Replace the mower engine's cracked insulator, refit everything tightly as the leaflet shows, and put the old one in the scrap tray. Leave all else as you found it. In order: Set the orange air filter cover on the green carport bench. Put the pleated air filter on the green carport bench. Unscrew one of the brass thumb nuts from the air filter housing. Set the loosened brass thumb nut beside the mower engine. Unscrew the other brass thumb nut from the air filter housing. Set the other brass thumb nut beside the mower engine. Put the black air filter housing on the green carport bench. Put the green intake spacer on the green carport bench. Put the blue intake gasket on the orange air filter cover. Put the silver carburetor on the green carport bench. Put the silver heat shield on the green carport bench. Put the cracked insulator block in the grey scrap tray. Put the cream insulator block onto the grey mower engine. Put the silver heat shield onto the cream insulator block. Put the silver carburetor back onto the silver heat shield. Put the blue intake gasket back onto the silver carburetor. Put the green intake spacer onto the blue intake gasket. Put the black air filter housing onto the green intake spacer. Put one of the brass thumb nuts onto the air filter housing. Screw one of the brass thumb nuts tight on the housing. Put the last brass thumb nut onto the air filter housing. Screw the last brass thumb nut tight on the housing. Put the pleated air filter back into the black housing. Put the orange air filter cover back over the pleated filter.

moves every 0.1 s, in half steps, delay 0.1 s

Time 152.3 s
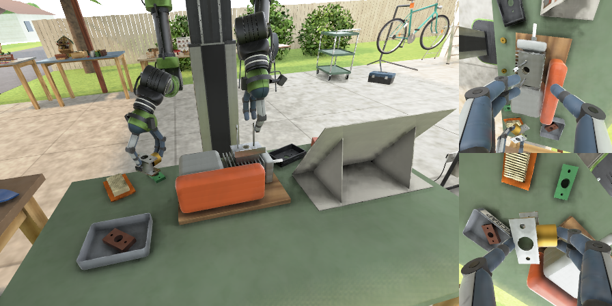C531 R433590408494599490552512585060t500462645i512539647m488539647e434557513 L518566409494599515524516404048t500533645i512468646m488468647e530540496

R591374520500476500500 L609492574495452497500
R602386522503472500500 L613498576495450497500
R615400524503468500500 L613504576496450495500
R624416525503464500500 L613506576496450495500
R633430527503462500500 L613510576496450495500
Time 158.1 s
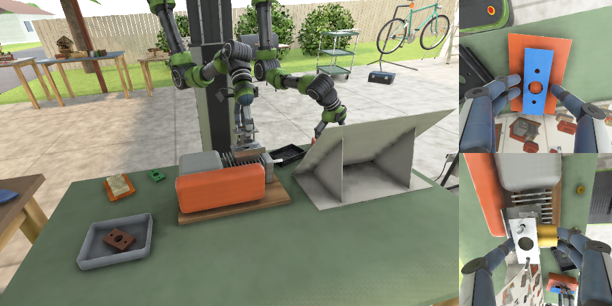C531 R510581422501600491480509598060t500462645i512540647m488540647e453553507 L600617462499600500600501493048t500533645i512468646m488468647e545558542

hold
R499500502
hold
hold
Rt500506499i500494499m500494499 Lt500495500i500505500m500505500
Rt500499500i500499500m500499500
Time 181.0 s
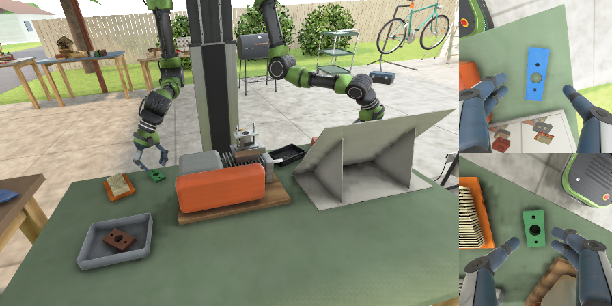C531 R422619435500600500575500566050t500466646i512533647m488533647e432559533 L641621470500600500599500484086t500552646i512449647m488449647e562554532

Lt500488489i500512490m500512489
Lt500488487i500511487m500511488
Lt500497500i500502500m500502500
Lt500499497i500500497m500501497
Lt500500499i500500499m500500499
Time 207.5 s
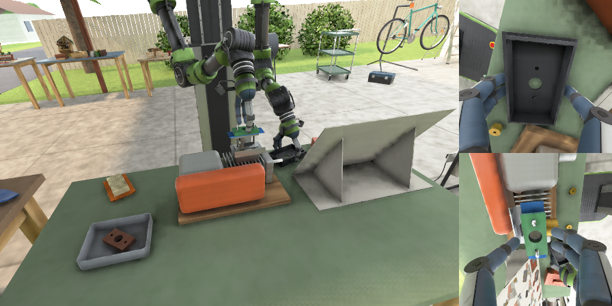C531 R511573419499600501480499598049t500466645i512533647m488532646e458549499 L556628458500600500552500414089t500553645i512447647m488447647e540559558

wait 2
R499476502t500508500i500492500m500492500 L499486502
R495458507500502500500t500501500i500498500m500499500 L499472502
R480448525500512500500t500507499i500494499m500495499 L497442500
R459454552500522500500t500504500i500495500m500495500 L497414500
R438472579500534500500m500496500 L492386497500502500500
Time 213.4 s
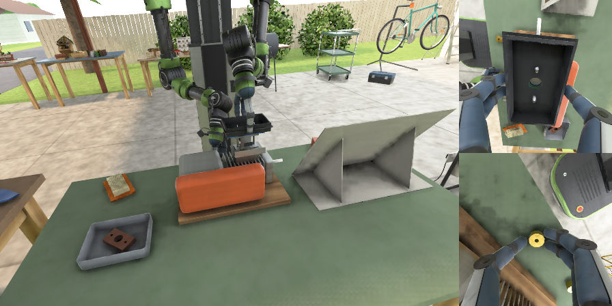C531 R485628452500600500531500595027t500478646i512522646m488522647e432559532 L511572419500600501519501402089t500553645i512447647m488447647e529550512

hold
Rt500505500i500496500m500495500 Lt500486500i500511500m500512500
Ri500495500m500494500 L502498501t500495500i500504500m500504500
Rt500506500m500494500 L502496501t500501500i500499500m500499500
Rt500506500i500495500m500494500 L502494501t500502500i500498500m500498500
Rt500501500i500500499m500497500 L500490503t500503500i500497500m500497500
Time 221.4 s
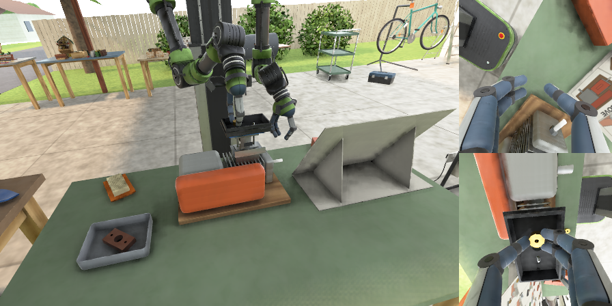C531 R504570417500600502480498598015t500484645i512517646m488515646e456549498 L550606459500600500566500425027t500523646i512478646m488479646e541559558

R502502501
R502504501
hold
hold
hold
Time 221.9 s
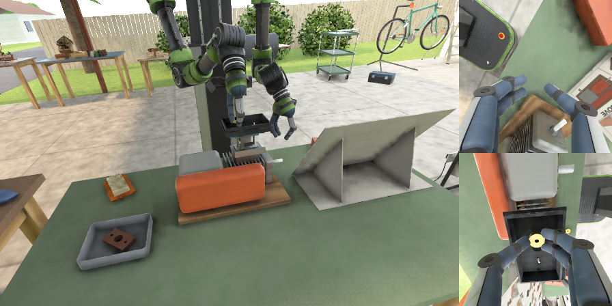C531 R504570417500600502480498598015t500484645i512517646m488515646e456549498 L550606459500600500566500425027t500523646i512478646m488479646e541559558

hold
R499502502
R498506503
R498508503
R499506502500502500500
R499504502500516500500
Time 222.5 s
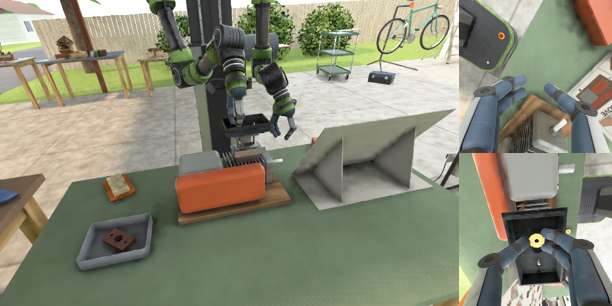C531 R504571417500600502480498598015t500484645i512517646m488515646e455549498 L550606459500600500566500425027t500523646i512478646m488479646e541559558

R499502502500534500500
R499504502500566500500
R497504500500594500500
R497504500500618500500
R497502500499624502500
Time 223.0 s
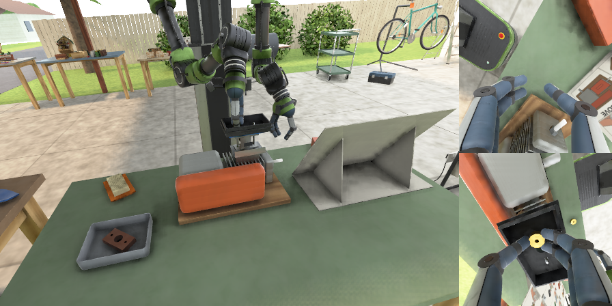C531 R504571417501600502516498599015t500484645i512517646m488515646e458548497 L550606459500600500566500425027t500523646i512478646m488479646e541559558

R497502500499596502500
hold
hold
hold
hold
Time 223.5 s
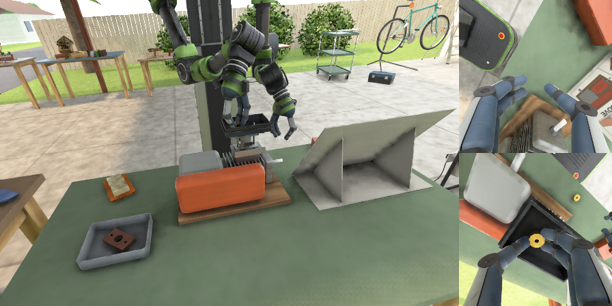C531 R504571417501600501561498579015t500484645i512517646m488515646e463545493 L550606459500600500566500425027t500523646i512478646m488479646e541559558

R499502502500502500500
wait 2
Rt500509497i500492498m500493498
R499498502t500503499i500497499m500498499
R499494502t500499500i500501500m500501500
R499488502t500498500i500502500m500502500
R500482500t500497500i500503500m500503500
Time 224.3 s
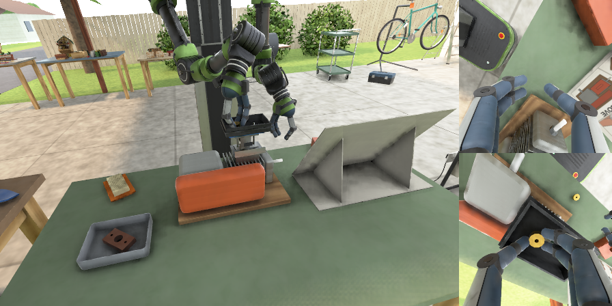C531 R504571417501600501562498578018t500482645i512518646m488516646e463545493 L550606459500600500566500425027t500523646i512478646m488479646e541559558

R499474502t500496500i500504500m500504500
R499470502t500488500i500512500m500513500
R498470503t500481500i500520500m500520500
R499478504498492503500t500476500i500524500m500525500
R500488507495484504500i500516500
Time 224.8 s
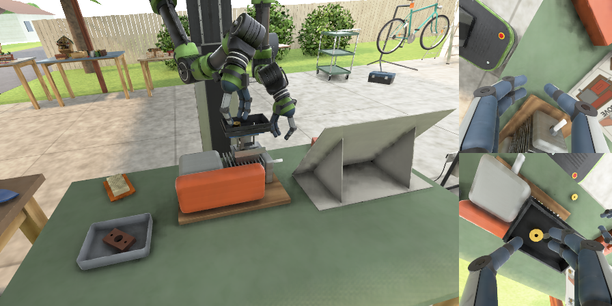C531 R504566417501600501562498578048t500467646i512533646m488531647e464544492 L550606459500600500566500425027t500523646i512478646m488479646e541559558

R501498513491470506500i500509500
R500502517487460508500
R500502522482450509500
R500504524479444510500
R500504524475440507500
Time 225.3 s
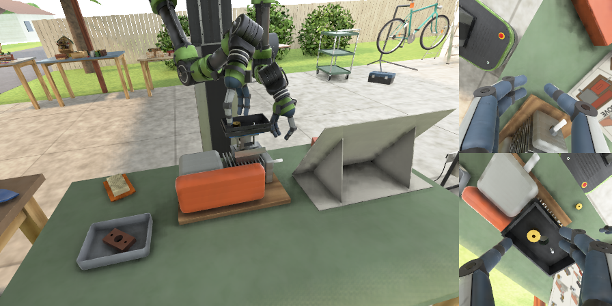C531 R504566419497600493541508591075t500453645i512546646m488546646e462547497 L550606459500600500566500425027t500523646i512478646m488479646e541559558

R500504524477440506500
R501506523478444504500
R499506519481454503500
R500502514484466501500
R498500510490476500500
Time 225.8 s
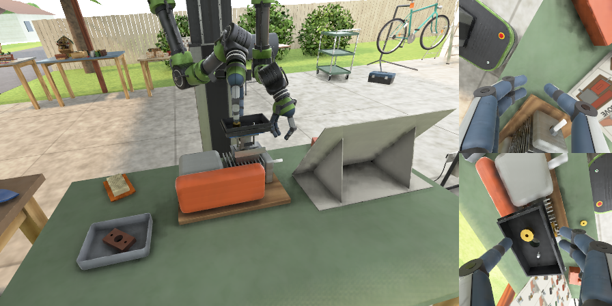C531 R504567423498597477505523597075t500453645i512546646m488546646e454553509 L550606459500600500566500425027t500523646i512478646m488479646e541559558

hold
R498500503
hold
hold
hold
R499516502
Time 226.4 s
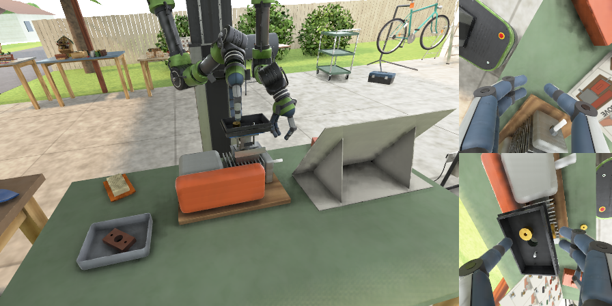C531 R504567423500597474497526597075t500453645i512546646m488546646e451555512 L550606459500600500566500425027t500523646i512478646m488479646e541559558

R499530502
R499542502
R497544505
R485532511
R471518521
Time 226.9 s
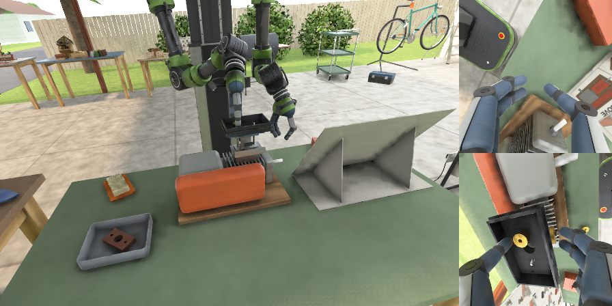C531 R504574424500597475497525597075t500453645i512546646m488546646e449555514 L550606459500600500566500425027t500523646i512478646m488479646e541559558

R465506532
R470502540
R488500545
R505498545t500505500
R524498539t500506500
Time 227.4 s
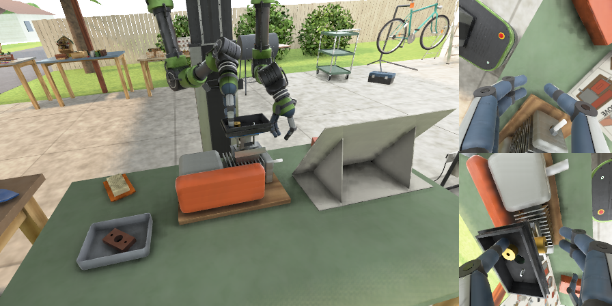C531 R499575429500597474498526597080t500448645i512546646m488546646e444557519 L549606459500600500566500425027t500523646i512478646m488479646e541559558

R542498527t500507500
R550498508t500506500
R554498489t500503501
R536500469t500499501
R516500460t500496501
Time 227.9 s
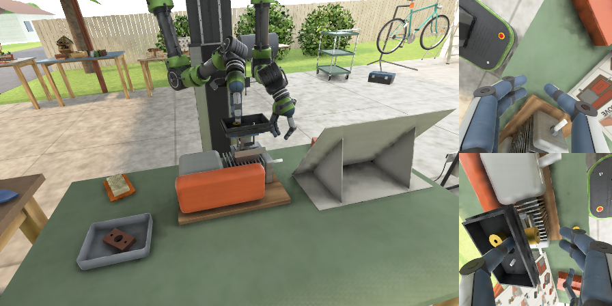C531 R506575432500597474498526597069t500460645i512546646m488546646e446557519 L550606459500600500566500425027t500523646i512478646m488479646e541559558

R493498458t500492500
R472498463t500491500
R459498479t500490500
R446498494t500490500
R451498517
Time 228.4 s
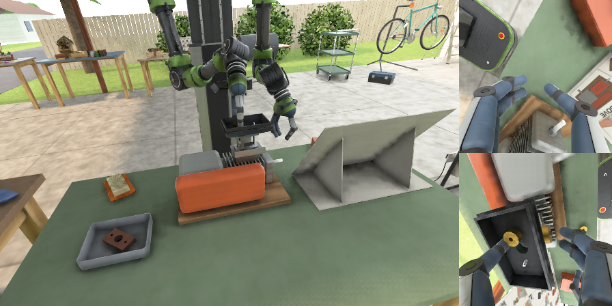C531 R505575425500597475496525597079t500450646i512546646m488546646e448556515 L550606459500600500566500425027t500523646i512478646m488479646e541559558

R465498532
R487498542t500503500
R507498542t500504500
R525500534t500506500
R539498525t500507500
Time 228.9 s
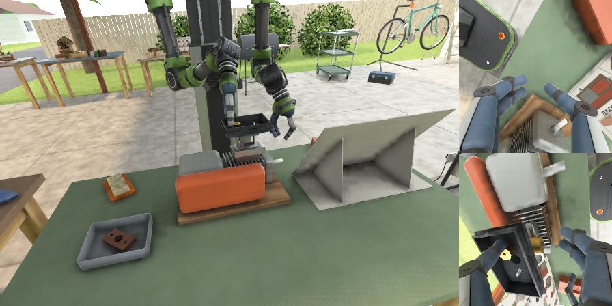C531 R499575431500597474498526597082t500447645i512546646m488546646e443557520 L549606459500600500566500425027t500523646i512478646m488479646e541559558

R549498507t500507500
R556500490t500506500
R549502471t500502500
R524502458t500497500
R496500456t500493500
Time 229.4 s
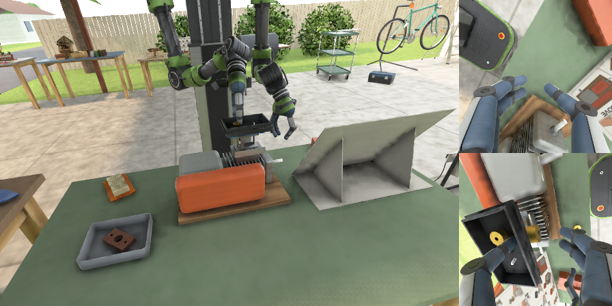C531 R507575431500597474498526597067t500461645i512546646m488546646e447557518 L550606459500600500566500425027t500523646i512478646m488479646e541559558

R473498462t500491500
R457498477t500490500
R447498495t500491500
R453498516t500496500
R467498533t500500501
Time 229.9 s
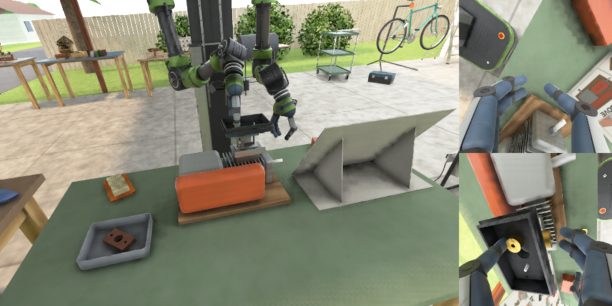C531 R502576425500597475497525597081t500448645i512546646m488546646e447556516 L550606459500600500566500425027t500523646i512478646m488479646e541559558

R487498542t500503500
R506498543t500504500
R525500534t500507500
R540498523t500508501
R550498505t500508501
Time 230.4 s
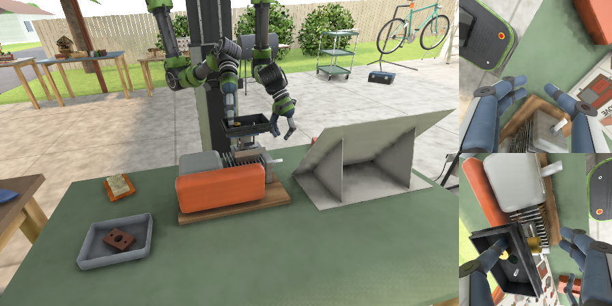C531 R499576432500597474499526597080t500449645i512546646m488546646e443557521 L549606459500600500566500425027t500523646i512478646m488479646e541559558

R557500488
R548502470t500501500
R521502459t500496500
R494500457t500493500
R472498463t500491500
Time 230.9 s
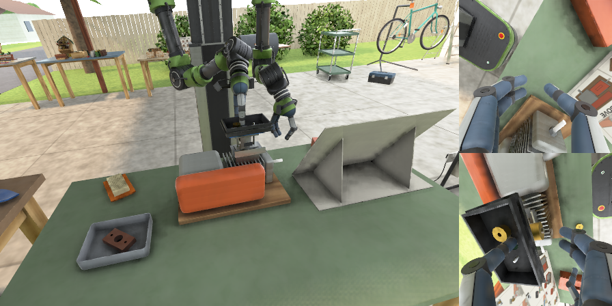C531 R508576429500597474498526597068t500460645i512546646m488546646e448556517 L550606459500600500566500425027t500523646i512478646m488479646e541559558

R457498477t500491500
R447498495t500492500
R453498516t500497500
R465498532t500501500
R486498541t500503500
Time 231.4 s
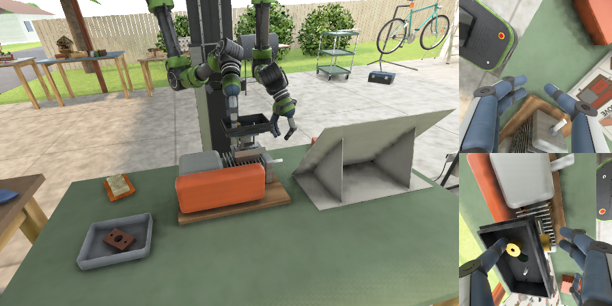C531 R501576426501597475497525597082t500447645i512546646m488546646e446557517 L549606459500600500566500425027t500523646i512478646m488479646e541559558

R506498543t500505500
R525500534t500506500
R540498523t500507500
R550498505t500507500
R555500487
